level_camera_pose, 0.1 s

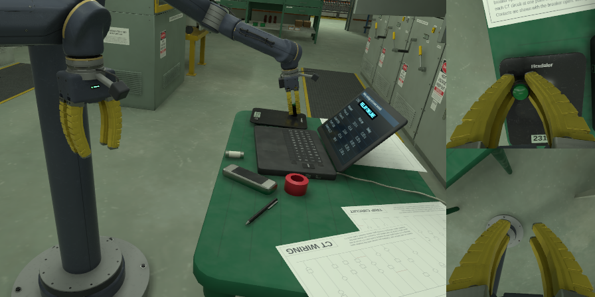R -228 334 651, 5 100 -5, -70 0 -72, 38. L 326 490 1392, 26 97 -4, -14 0 -99, 16. Camera 1245, 3 44 90, 100 -7 0
R443583413505600495430500428038 L581622598526597496486500401016

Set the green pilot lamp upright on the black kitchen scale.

R443583413505600495430500428037 L581623598525597497486500401046
